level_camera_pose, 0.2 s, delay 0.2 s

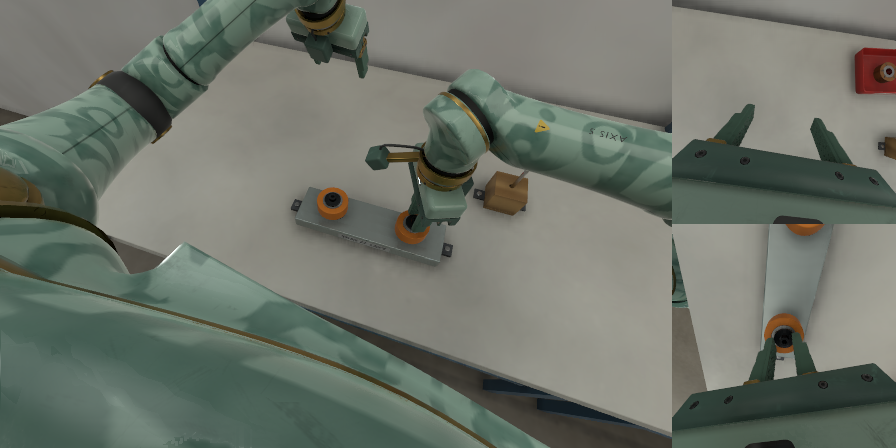R 137 421 236, 0 100 0, -5 0 100, 24. L 7 324 505, 20 88 44, 90 1 -44, 79. Base. Camera 1347, 0 88 47, 100 0 0
R534605309500600500495500600024 L502581376520588544590501456079 B500500500

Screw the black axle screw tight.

R534605309500600500421500561024
